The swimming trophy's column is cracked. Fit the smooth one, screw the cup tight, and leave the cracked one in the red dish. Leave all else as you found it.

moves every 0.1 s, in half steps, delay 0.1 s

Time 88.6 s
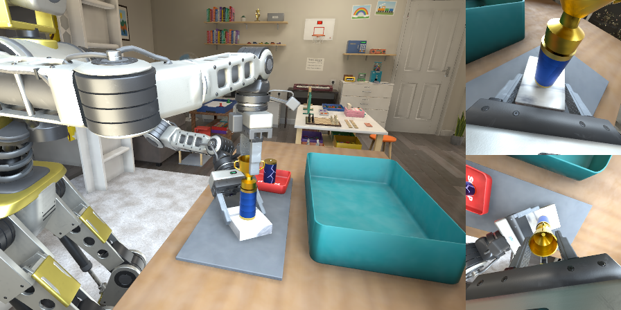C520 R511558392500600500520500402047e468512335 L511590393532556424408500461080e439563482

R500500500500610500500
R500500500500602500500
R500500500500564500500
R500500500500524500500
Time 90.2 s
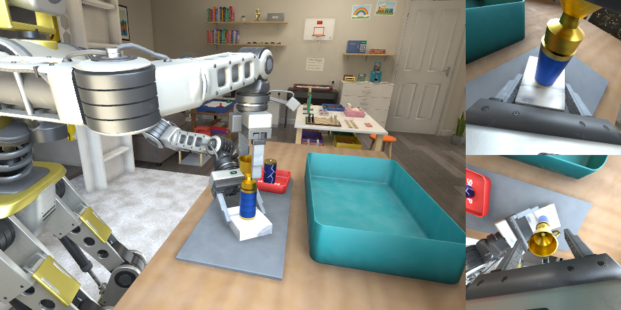C520 R511558392500600500536500407080e468511334 L511590393532556424408500461080e439563482

R500500500500390500500
R500500500500390500500
R500500500500390500500
R500500500500390500500
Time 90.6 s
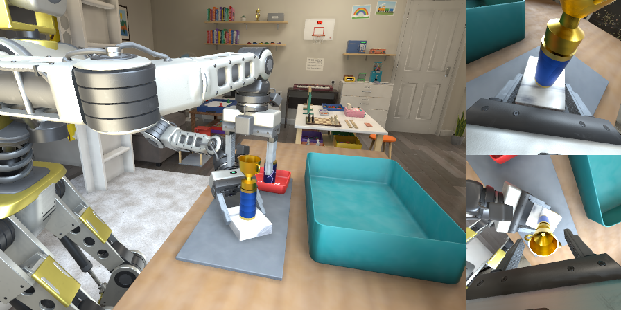C520 R511558392500600500593500464080e468511334 L511590393532556424408500461080e439563482

R500500500500390500500
R500500500500390500500
R500500500500390500500
R500500500500398500460
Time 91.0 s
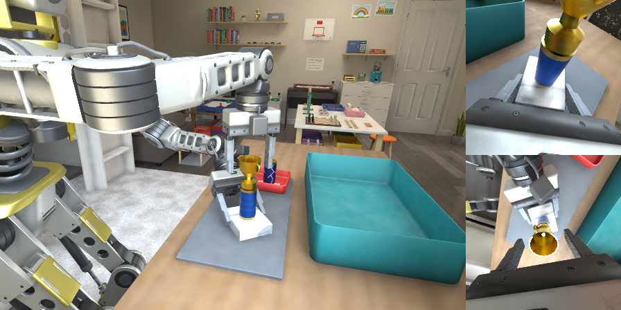C520 R511558392500600500589500545080e468510334 L511590393532556424408500461080e439563482

R500500500500436500500
hold
R500500500500508500500
R500500497500524500500
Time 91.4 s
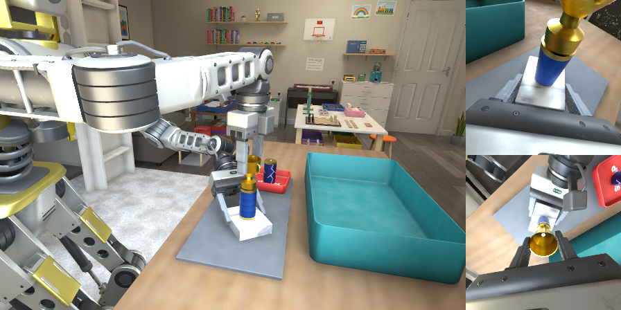C520 R511558392500600500558500582047e468510334 L511590393532556424408500461080e439563482

R500500497500528500500
R500500500500530500490
R500500500500530500500
R500500500500536500500
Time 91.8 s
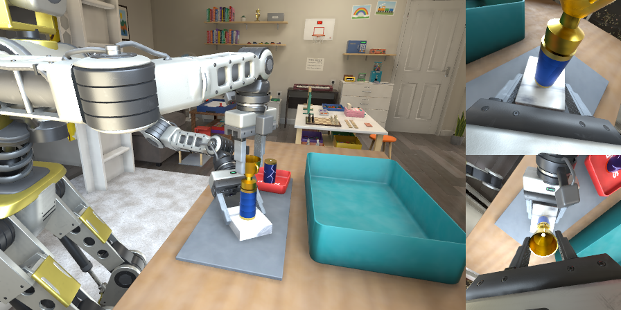C520 R511558392500600500572500569047e468510334 L511590393532556424408500461080e439563482

R498500499500564500500
R498500499500588500500
R498500499500576500500
R501500498500552500500
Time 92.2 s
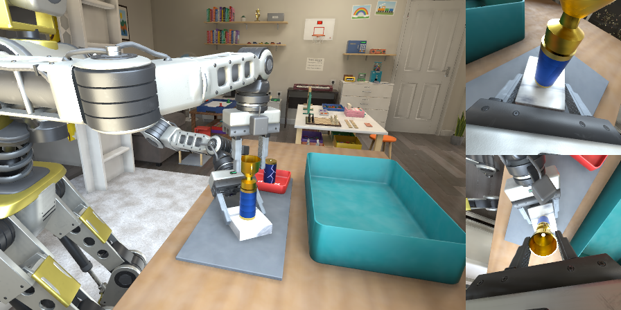C520 R511558392500600500595500530047e468511334 L511590393532556424408500461080e439563482

R501500498500538500500
R500500500500536500500
R498500499500536500500
R498500499500542500500
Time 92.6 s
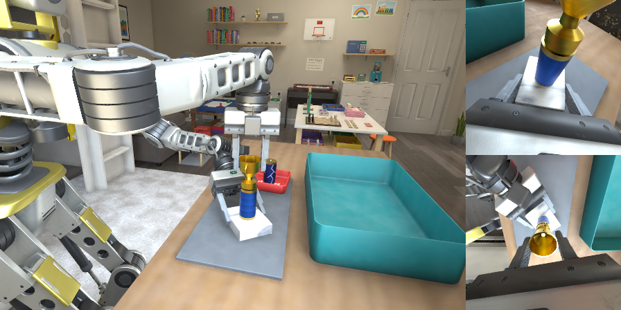C520 R511558392500600500600500496047e468511335 L511590393532556424408500461080e439563482

R498500499500568500500
R500500500500594500500
R500500500500606500500
R500500500500610500500
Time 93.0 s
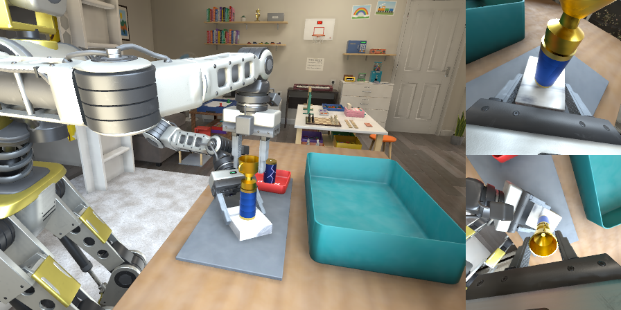C520 R511558392500600500586500448047e468511335 L511590393532556424408500461080e439563482

R498500499500612500500
R498500499500612500500
R500500500500610500500
R500500500500610500500e500496500
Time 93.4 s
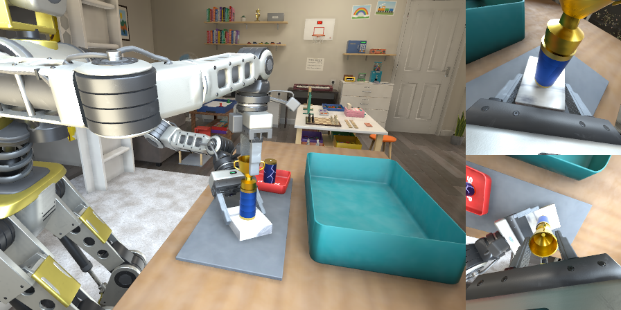C520 R511558392500600500519500402047e469512335 L511590393532556424408500461080e439563482

R500500500500610500500
R498500499500602500500
R500500500500564500500
R500500500500518500532
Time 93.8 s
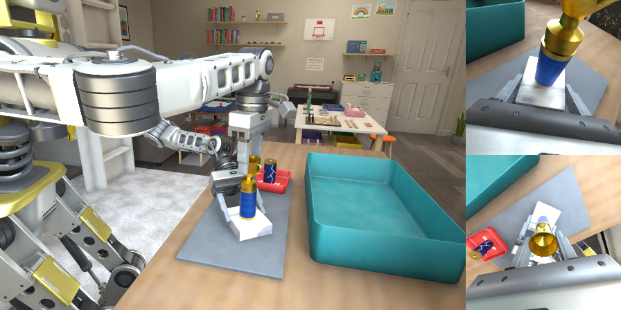C520 R511558392500600500442500418047e468512335 L511590393532556423408500461080e439562482

R500500500500468500500
R500500500500428500500
R500500500500404500500
R500500500500394500500
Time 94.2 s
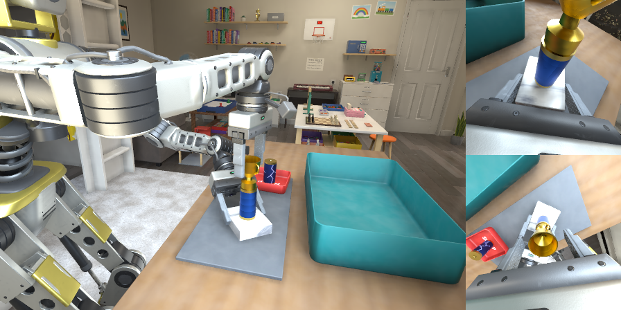C520 R511558392500600500457500410079e468512335 L511590393532556423408500461080e439563482

R500500500500390500500
R500500500500390500500
R500500500500390500500
R500500500500390500500
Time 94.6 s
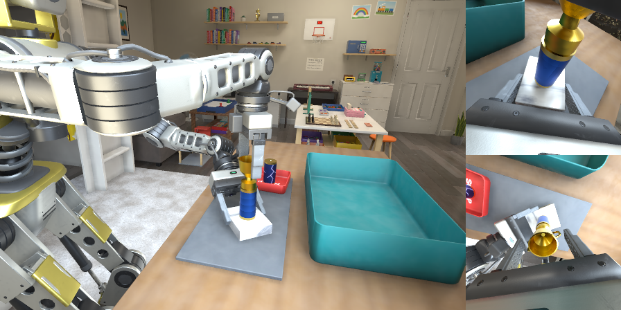C520 R511558392500600500536500407079e469511335 L511590393532556424408500461080e439562482

R500500500500390500500
R500500500502390501500
R500500500502388501500
R501500498500388500500
